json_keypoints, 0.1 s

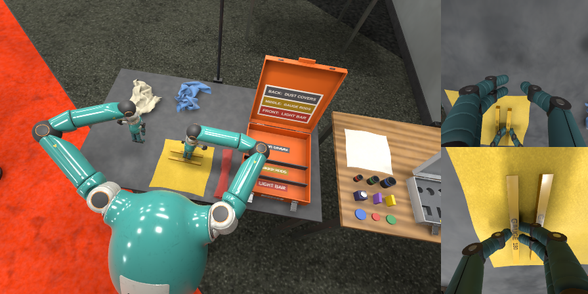R 438 0 28, 1 20 -98, -100 2 0, 9, tips 0 -13 145, 12 14 146, -12 13 146. L 449 236 104, 0 -1 -100, 100 1 0, 20, tips 0 19 146, 12 -18 146, -12 -18 147. Base. Camera -67 -209 1124, 46 3 -89, 16 -99 5
{"right": {"points": [437.4, -24.8, 145.4, 452.7, -0.6, 28.0, 423.7, -0.1, 27.9], "thumb": [0.0, -12.7, 145.1], "index": [11.5, 13.6, 145.8], "middle": [-11.5, 13.3, 146.3]}, "left": {"points": [448.8, 237.2, 223.5, 468.7, 236.4, 103.5, 428.8, 236.0, 103.6], "thumb": [0.0, 19.0, 145.7], "index": [11.5, -17.9, 146.3], "middle": [-11.5, -18.1, 146.6]}, "base": [0.0, 0.0, 0.000]}

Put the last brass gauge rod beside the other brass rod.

{"right": {"points": [437.5, -25.9, 142.6, 448.1, -0.9, 25.3, 428.1, -0.6, 25.3], "thumb": [0.0, 9.3, 134.0], "index": [11.5, -2.6, 138.9], "middle": [-11.5, -5.8, 137.8]}, "left": {"points": [448.9, 237.1, 223.8, 468.7, 236.2, 103.8, 428.9, 235.9, 103.8], "thumb": [0.0, 19.7, 145.6], "index": [11.5, -18.1, 146.4], "middle": [-11.5, -17.8, 146.5]}, "base": [0.0, 0.1, 0.000]}
